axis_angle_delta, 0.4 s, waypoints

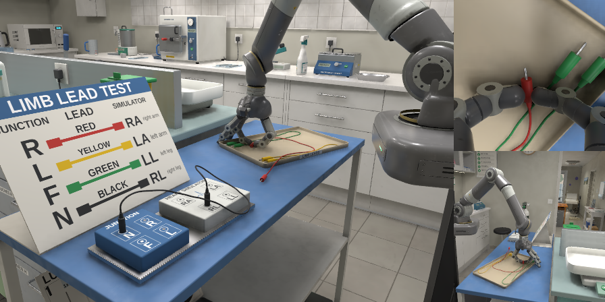R 499 -346 8, 3 -1 -100, 96 -27 3, 6, tips 0 -17 157, 30 109 168, 0 12 159, -30 108 170. Base. Camera 299 857 409, 22 -92 -33, -97 -24 1

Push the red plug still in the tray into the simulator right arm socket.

position: -0.1 0.7 3.3; rotation: 0.27 0.47 -0.84 1.6; gripper: 0.0; thumb: 0.0 0.4 -0.1; index: 0.0 -1.2 0.7; middle: 0.0 -0.7 -0.3; ring: 0.0 -0.8 0.5
base: 0.0 0.0 0.0
